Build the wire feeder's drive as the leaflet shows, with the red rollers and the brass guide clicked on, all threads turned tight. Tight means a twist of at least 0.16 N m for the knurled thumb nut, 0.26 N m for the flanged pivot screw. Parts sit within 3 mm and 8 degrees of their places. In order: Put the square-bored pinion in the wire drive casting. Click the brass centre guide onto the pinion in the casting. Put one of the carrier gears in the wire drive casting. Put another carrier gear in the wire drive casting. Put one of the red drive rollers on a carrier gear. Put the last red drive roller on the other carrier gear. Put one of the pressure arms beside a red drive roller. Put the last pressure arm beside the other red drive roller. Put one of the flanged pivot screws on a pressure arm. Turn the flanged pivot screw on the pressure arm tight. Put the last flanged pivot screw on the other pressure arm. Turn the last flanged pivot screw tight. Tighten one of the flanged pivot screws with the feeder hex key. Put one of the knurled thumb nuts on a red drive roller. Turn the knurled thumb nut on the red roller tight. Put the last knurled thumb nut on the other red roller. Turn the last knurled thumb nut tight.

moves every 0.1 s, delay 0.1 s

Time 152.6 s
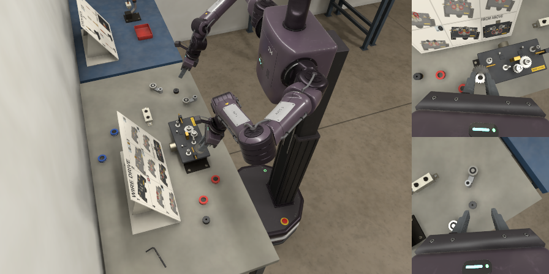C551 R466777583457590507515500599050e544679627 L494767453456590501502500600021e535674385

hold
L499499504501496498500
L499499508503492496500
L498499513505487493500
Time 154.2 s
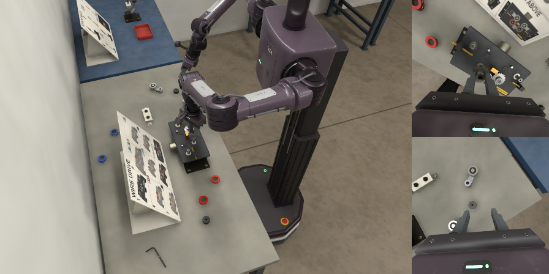C551 R466777584457590507515500599050e544679627 L485774478500600500425500566021e513675415

hold
hold
hold
hold
hold
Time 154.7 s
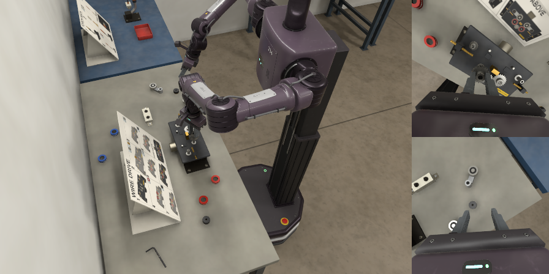C551 R466777583457590507515500599050e544679627 L485775478500600500424500566021e513677416

hold
L501501498501500500500
L501504498
L501507499
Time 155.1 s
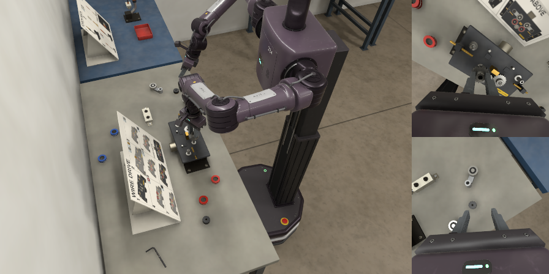C551 R466777583457590507515500599050e544679627 L485776477500600500424500565021e513677415

L501508500
L501508500
L501507499
L502504499
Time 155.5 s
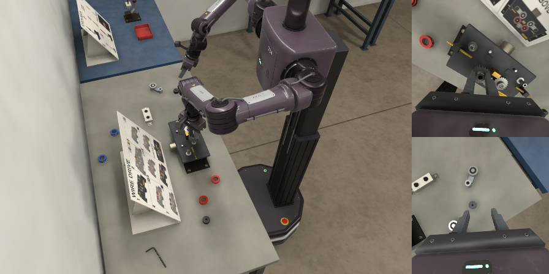C551 R466777583457590507515500599050e544679627 L485779477500600500424500566021e513679416

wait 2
L501499499
hold
L501502499
L502505499
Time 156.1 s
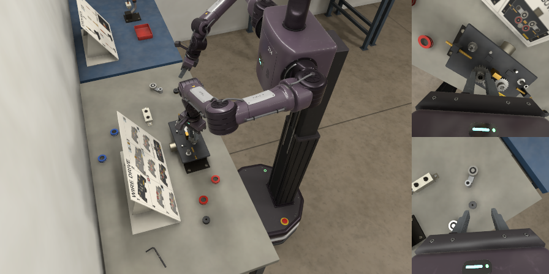C551 R466777583457590507515500599050e544679627 L485780477500600500424500566021e513680416

L502507500
L501507499
L501506499
L501505499
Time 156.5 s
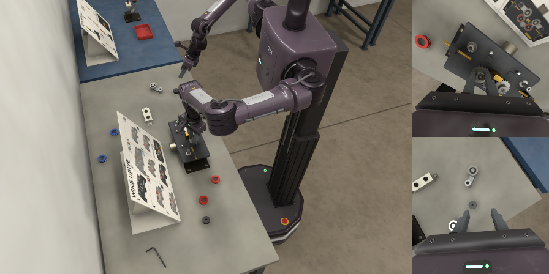C551 R466777583457590507515500599050e544679627 L485784477500600500424500566021e513682416

L502503499
hold
hold
L502501499500500499510
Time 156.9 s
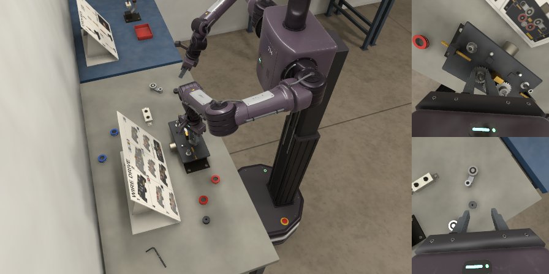C551 R466777583457590507515500599050e544679627 L485785477500600500424500566021e512683417

L502501499500500499508
hold
hold
hold
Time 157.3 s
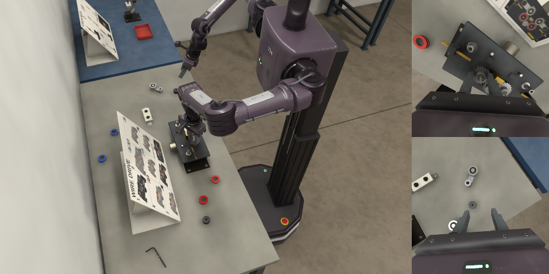C551 R466777583457590507515500599050e544679627 L485785477501600500425500566031e512683417

L501499500
L501494500
L501484499
L504479495500503502526
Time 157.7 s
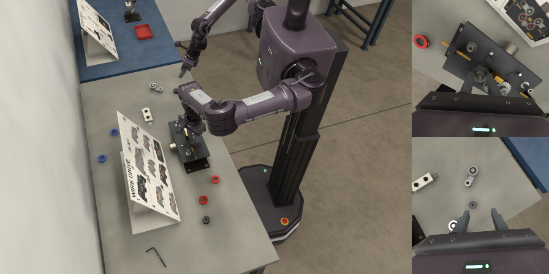C551 R466777583457590507515500599050e544679627 L485784477501600500424500566029e512683417

L509480487500507503500
L513485479500511505500
L516490473499515506500e514485473
L518494471499516507500
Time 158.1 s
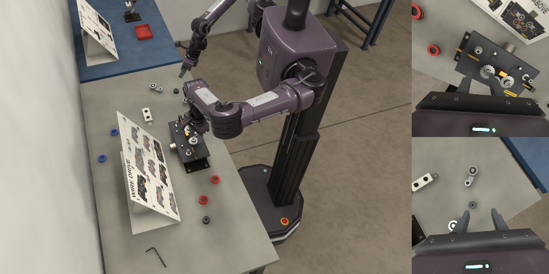C551 R466777583457590507515500599050e544679627 L489776471495600500434496575046e516677409

L518497471498516507500
L519500471498517507500
L518502471497517507500
L517508471497516507500
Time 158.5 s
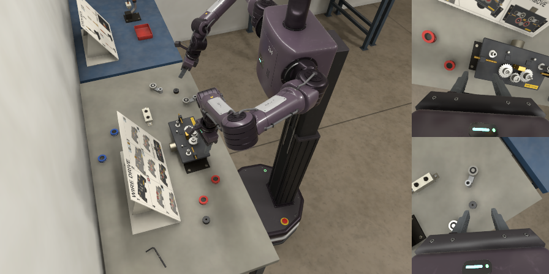C551 R466777583457590507515500599050e544679627 L496775458484599500456492589055e524673396

L517517473496516507500
L517524474496516507500
L515528475496516507500e533525475
L515528476496515507500e542532473
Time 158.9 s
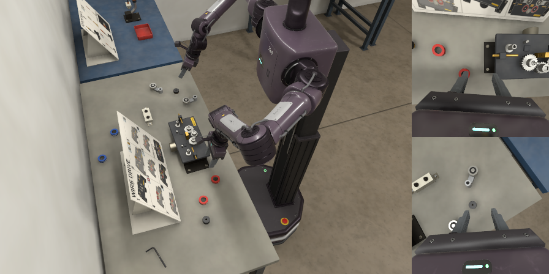C551 R466777583457590507515500599050e544679627 L503784447473596500480495598055e535675385

L515527477496514507500e545528476
L512523482496511506500e536521484
L507518489497507504500e521514492
L503511495
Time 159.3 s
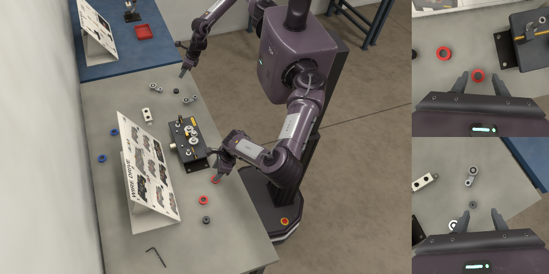C551 R466777583457590507515500599050e544679627 L509795438465594500499500600055e552687375

hold
hold
hold
hold
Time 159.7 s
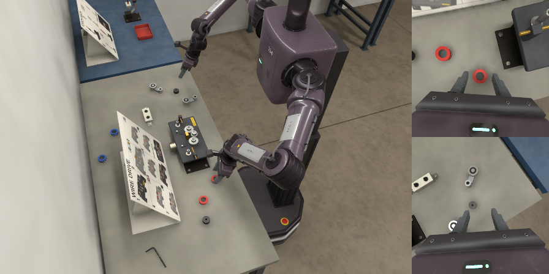C551 R466777583457590507515500599050e544679627 L508797437464593500500500600055e555689375

hold
hold
L501500500500501500500
hold
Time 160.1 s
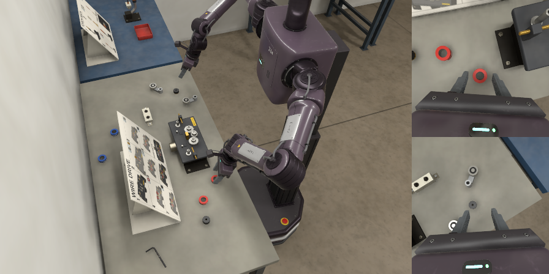C551 R466777583457590507515500599050e544679627 L509797437464593500501500600055e555689375

hold
hold
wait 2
L501506499e503507500
L500512499e504512500
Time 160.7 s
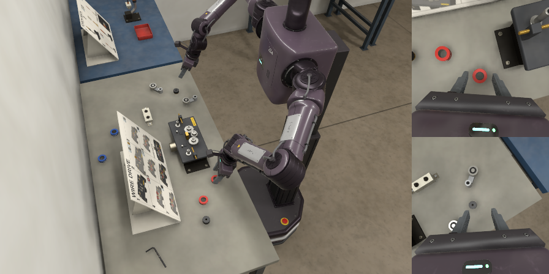C551 R466777583457590507515500599050e544679627 L509797437464593500501500600055e555689375

L500514499
L501511499501500500460
L502506500501500500460
L501502500500500501460
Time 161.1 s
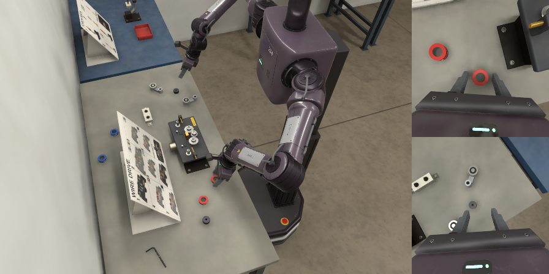C551 R466777583457590507515500599050e544679627 L509803437465594501501500600055e555693375

hold
hold
L501499499500500500460
L501499499500500500490
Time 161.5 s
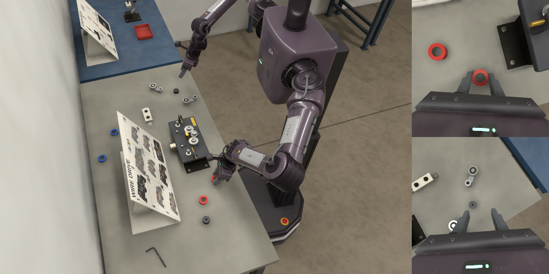C551 R466777583457590507515500599050e544679627 L509803437464593500501500600038e555693375

L501499500500500500490
L501499500500500500490
hold
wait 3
L500491501500501500500
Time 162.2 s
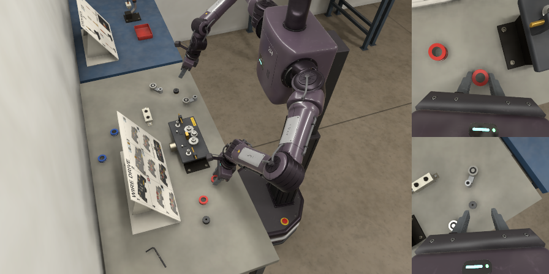C551 R466777583457590507515500599050e544679627 L508803437464593500501500600037e555693375

L499481504500503500500
L494473511500508499500
L490470518500514498500
L487467523500517498500
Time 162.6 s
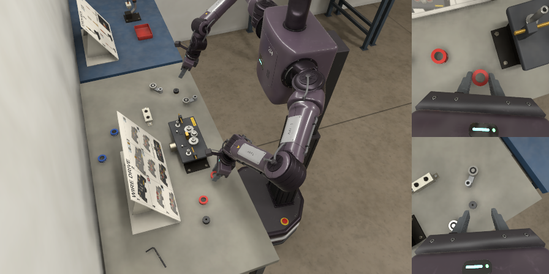C551 R466777583457590507515500599050e544679627 L507796440465594503507500600037e555691375

L486466525499519499500
L486465525499519499500
L486467525500519498500e476482511
L486476527500519499500
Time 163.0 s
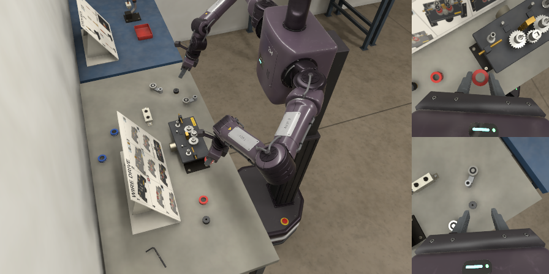C551 R466777583457590507515500599050e544679627 L500781450469594511535500594037e547685377

L484487529500519500500
L483494530501519500500
L483498530502519501500
L483499530502519502500
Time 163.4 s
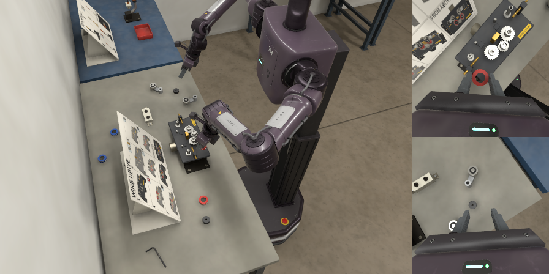C551 R466777583457590507515500599050e544679627 L493774463475595520561499579037e536681384

L484500529502518502500
L488504523501515502500
L492509515501510501500
L496512508501505501500
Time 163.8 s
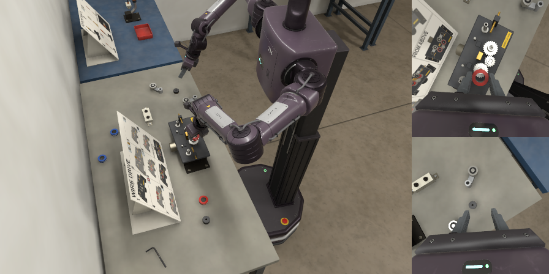C551 R466777583457590507515500599050e544679627 L486775476479594528580500560037e528682392

L499512502e495503506
L501508499e497501504
L501502499500500500500
hold
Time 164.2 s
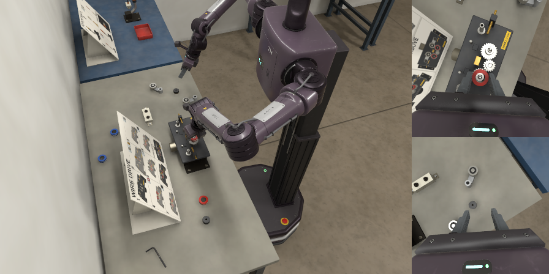C551 R466777583457590507515500599050e544679627 L484780478480593530583500557037e526684395

hold
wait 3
L502500499
L502502498500501501500
L502503498
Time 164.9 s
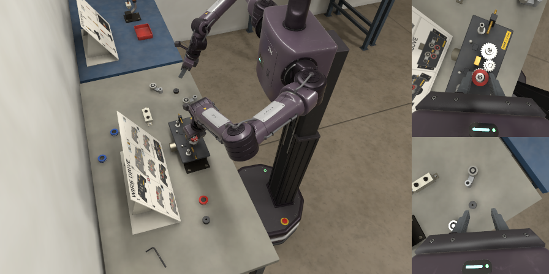C551 R466777583457590507515500599050e544679627 L484780478480593530583500556037e525684395

L501502499
L501502499
L501502500
L501501500
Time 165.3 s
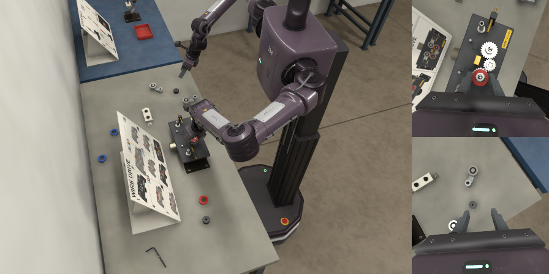C551 R466777583457590507515500599050e544679627 L484782478480593530583500556037e526685395

hold
hold
hold
L501503499
L501507499
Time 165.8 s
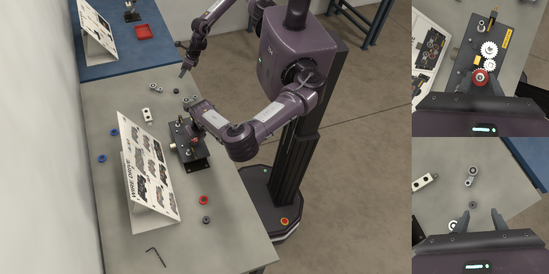C551 R466777583457590507515500599050e544679627 L484782478480593530583500556037e526685395

L501505499
hold
L502500499
hold
L502500499500500500510
L502500499500500500508
hold
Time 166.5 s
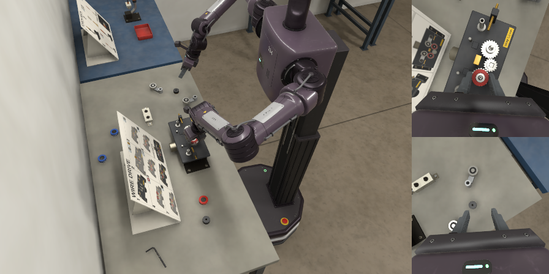C551 R466777583457590507515500599050e544679627 L484784478480593530583500556037e526686395

hold
hold
hold
L501498499
L501490499
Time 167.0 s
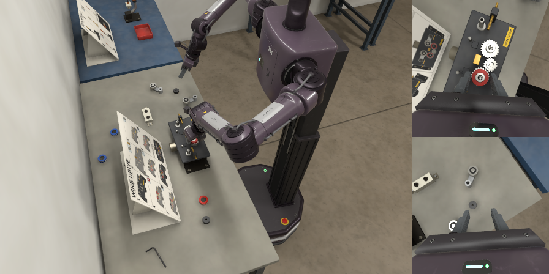C551 R466777583457590507515500599050e544679627 L485784478480593530583500556045e526686395

L501482498500499500509
L502483490500495500500
L505488481499490499500
L506493472499486499500
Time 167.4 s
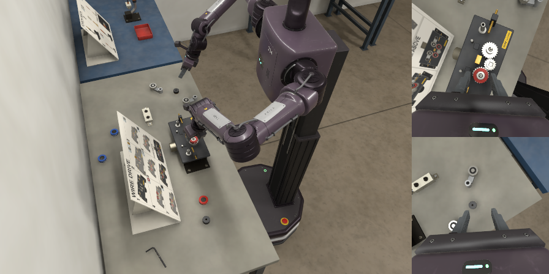C551 R466777584457590507515500599050e544679627 L485779476479593529581500558046e527683393

L506497466499483499500
L507500463499482499500
L507500463498481499500
L507500464498481499500
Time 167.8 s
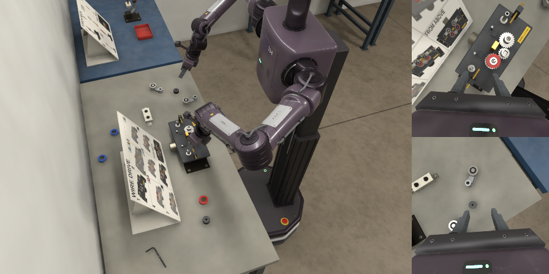C551 R466777583457590507515500599050e544679627 L487777462474594522564500577054e535682385

L507500465499482499500
L508500464499482499500e520496486
L507500464499482500500e520496487
L507505465500482501500e522500488
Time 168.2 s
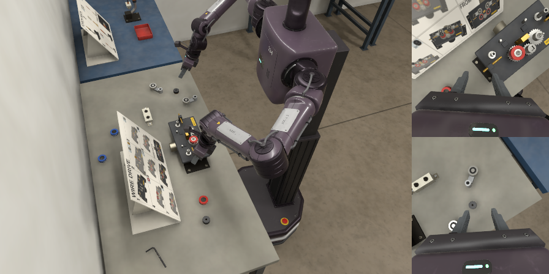C551 R466777583457590507515500599050e544679627 L490777447471595512540501592054e545681379

L508512466500481502500
L507517466500481503500
L506520466500482503500
L506522466500482503500
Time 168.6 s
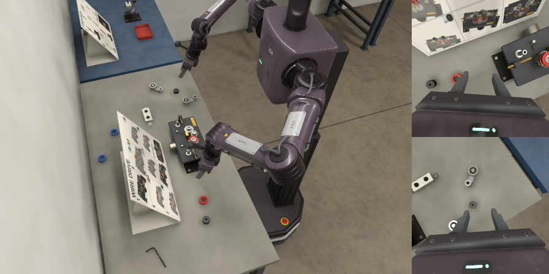C551 R466777583457590507515500599050e544679627 L492782431466594503512501599054e555683374

L507521467501482503500
L507520469501483503500
L506518474500486503500
L504515482500490502500
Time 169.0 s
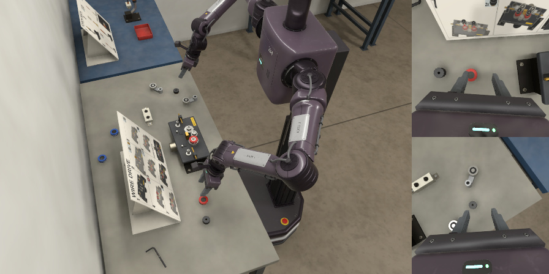C551 R466777583457590507515500599050e544679627 L495792417463593494485500599054e563686371

L502511491500495501500
L502506497
hold
hold
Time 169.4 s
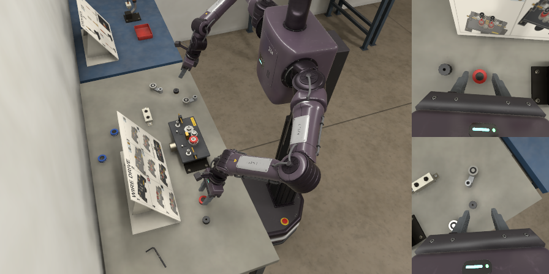C551 R466777583457590507515500599050e544679627 L496797412462592490475500597054e564688371

hold
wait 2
L500500500
hold
hold
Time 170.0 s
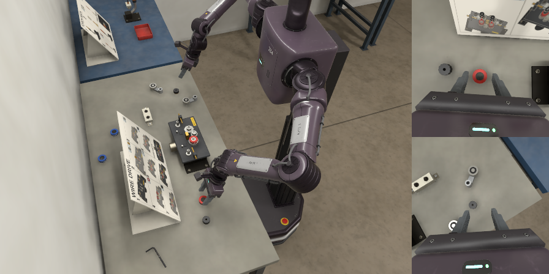C551 R466777583457590507515500599050e544679627 L496797412462592490475500597054e564688371

hold
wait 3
L501506500500499500500
L501512500
L501513499e491503503
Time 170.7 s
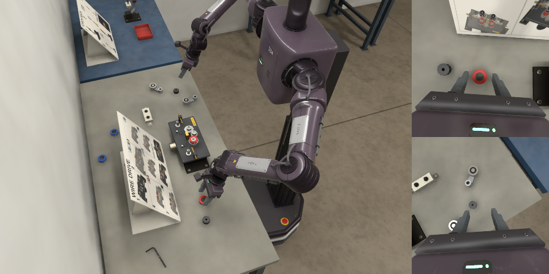C551 R466777583457590507515500599050e544679627 L496799412462592490475500597054e564688372

L501511499500500500460
L501506500500500500460
L502502500500500500460
L501499500500500501460
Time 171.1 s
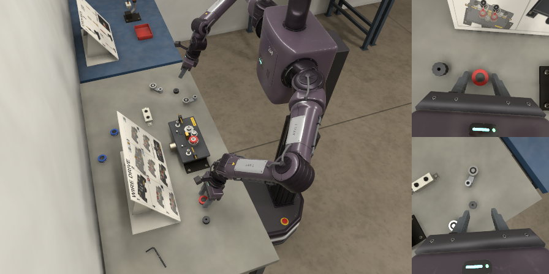C551 R466777583457590507515500599050e544679627 L496803412463592490475500597045e561690373

L501499500500500500462
hold
hold
hold
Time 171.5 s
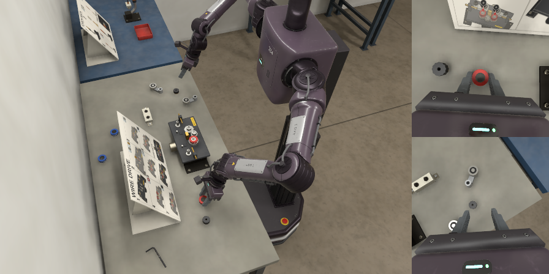C551 R466777583457590507515500599050e544679627 L496803412463592490475500597037e561690373

hold
L501490502500501501500
L500481507500503500500
L497476519500509499500
L494474532500514498500
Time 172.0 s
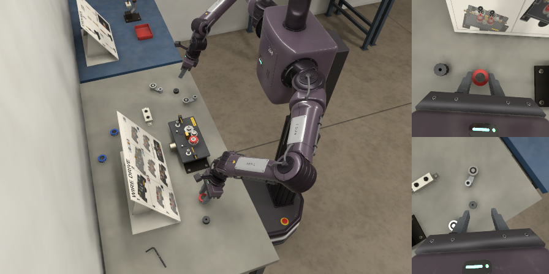C551 R466777583457590507515500599050e544679627 L495799413462592491477500597037e562688372

L492472539500517498500
L492472541500518497500
L492472542500519497500e472490509
L492472542500519498500e470489512
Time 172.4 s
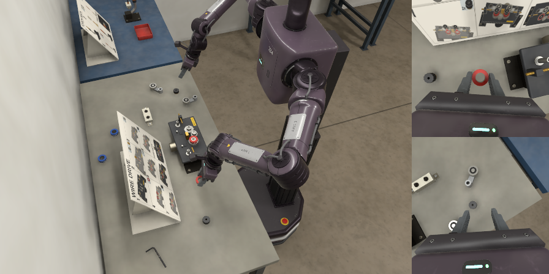C551 R466777583457590507515500599050e544679627 L492787429464593500501501600037e555686374

L493473542500518498500e470490513
L494475542500518498500e470492517
L493484543501519498500e470496520
L492494544501519499500e469498521
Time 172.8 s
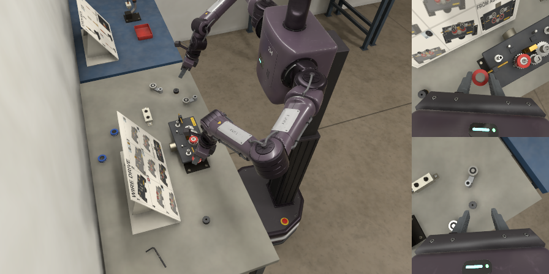C551 R466777583457590507515500599050e544679627 L488775448469594509530500595037e542681380

L491498544502518501500
L491499544502518502500
L492499544502518502500
L493499544502519503500
